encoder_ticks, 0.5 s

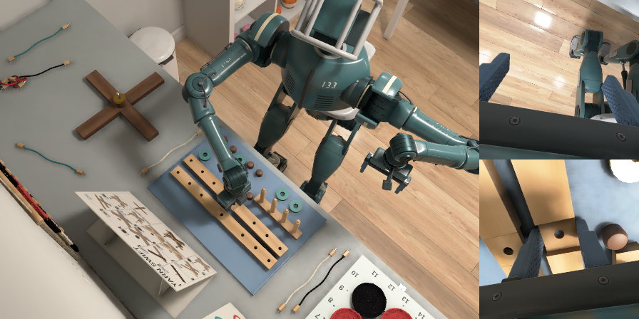R joints 94 11 -109 77 -82 73 -15, 505 -23 823, 0 0 -100, -98 20 0, 40. L joints 125 91 -90 135 -63 114 -130, 248 343 1030, -1 0 -100, 0 -100 0, 110. Torso joints 323. Base. Camera 1018 303 2370, -38 -23 -89, -57 82 3
3119,2178,809,2920,1117,2881,1875,40,3474,3080,1019,3586,1328,3349,573,110,323,0,0,2048

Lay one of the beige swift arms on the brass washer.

3205,2262,842,3007,1164,2948,1867,30,3475,3080,1019,3586,1328,3349,574,110,323,0,0,2048
